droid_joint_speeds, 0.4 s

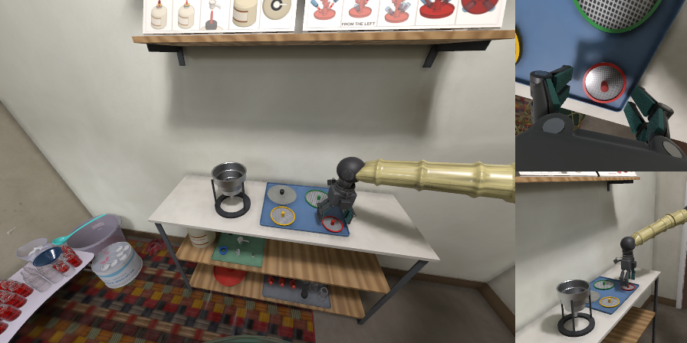R joints 115 48 60 116 100 73 57, 660 -196 51, 0 1 -100, 9 -100 -1, 95. Torso joints 488. Camera 137 16 596, 81 16 -56, 19 -98 0

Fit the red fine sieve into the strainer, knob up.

[-0.02, 0.03, -0.03, 0.01, -0.04, -0.02, -0.01, 0.15, 0.000]
